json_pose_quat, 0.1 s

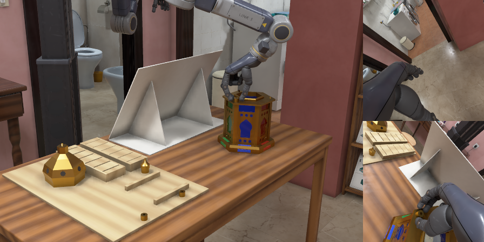R 488 -310 176, 0 -1 -100, -94 35 0, 17, tips 15 31 124, 24 63 125, 6 63 125, -10 40 66, -22 39 59. L 243 548 355, 0 0 -100, -50 -86 0, 96, tips 15 12 123, 21 -106 124, 4 -106 125, -13 -107 122, -28 -104 102. Base. Camera 283 -1621 553, 3 94 -33, 100 -3 1
{"right": {"position": [0.488, -0.310, 0.176], "rotation": [0.001, 0.568, -0.823, 0.003], "gripper": 0.017, "thumb": [0.015, 0.031, 0.124], "index": [0.024, 0.063, 0.125], "middle": [0.006, 0.063, 0.125], "ring": [-0.010, 0.040, 0.066], "little": [-0.022, 0.039, 0.059]}, "left": {"position": [0.243, 0.548, 0.355], "rotation": [0.001, 0.965, -0.261, -0.001], "gripper": 0.096, "thumb": [0.015, 0.012, 0.123], "index": [0.021, -0.106, 0.124], "middle": [0.004, -0.106, 0.125], "ring": [-0.013, -0.107, 0.122], "little": [-0.028, -0.104, 0.102]}, "base": [0.000, 0.000, 0.000]}

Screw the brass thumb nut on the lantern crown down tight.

{"right": {"position": [0.489, -0.310, 0.176], "rotation": [0.002, 0.568, -0.823, 0.003], "gripper": 0.016, "thumb": [0.015, 0.031, 0.125], "little": [-0.021, 0.039, 0.059]}, "left": {"position": [0.244, 0.548, 0.355]}}
